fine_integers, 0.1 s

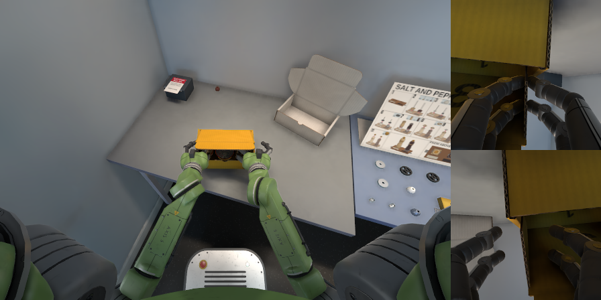R 513 -107 106, 89 -2 -46, 6 100 7, 60, tips 18 -38 146, 18 38 147, -18 38 146, -18 -38 146. L 515 104 106, 89 0 -46, -4 100 -7, 0, tips 19 7 146, 18 -7 146, -18 -7 147, -18 7 146. Base. Head 0 57. Camera 101 0 721, 54 0 -84, 0 -100 0
51302,-10663,10589,1033,20414,398,5974,1820,-3809,14646,1842,3765,14677,-1842,3805,14647,-1842,-3778,14649,51541,10384,10570,-837,20464,-493,0,1853,672,14617,1842,-692,14592,-1842,-679,14676,-1842,703,14582,0,0,0,-16,9943

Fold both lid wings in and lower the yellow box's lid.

49721,-10646,11489,1031,20410,399,6041,1821,-3850,14605,1842,3838,14629,-1842,3820,14620,-1842,-3817,14604,51531,10381,10559,-852,20427,-497,11,1851,-417,14048,1842,750,13825,-1842,1047,13773,-1842,-776,13819,-4,-4,-3,-11,9943
